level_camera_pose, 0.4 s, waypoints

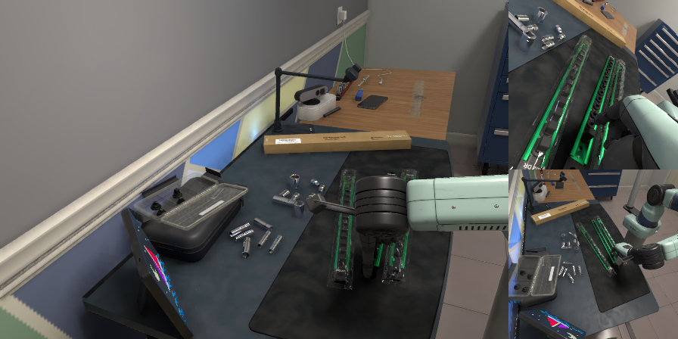R 198 518 618, 4 99 11, 36 -12 92, 57, tips 15 -2 125, 15 95 127, 6 44 74, -10 40 66, -21 39 59. Camera 561, -3 47 88, 100 5 0
R550630404504599511536488592057t500500500i500500500m500500500r500500500l500500500

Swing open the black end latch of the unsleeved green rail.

R550634404504599511537488592048t500509502i500496501m500500496r500500496l500500497
